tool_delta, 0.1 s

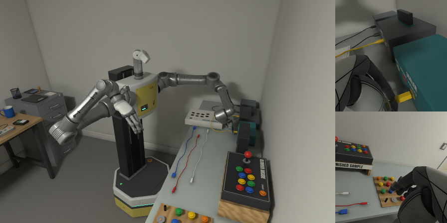R -176 571 933, 25 97 3, 55 -12 -82, 104, tips 9 -10 133, 25 112 135, 7 113 135, -11 113 131. L 476 871 1322, 37 92 -12, -32 1 -95, 0, tips 18 -40 123, 19 -57 124, 7 -48 69, -11 -46 61. Base. Camera 904, -1 47 88, 100 1 0

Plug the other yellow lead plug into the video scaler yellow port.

R500500500500500500500t500500500 L507500503500500500501t501489496i502509495m500500499r500500499 B500500500
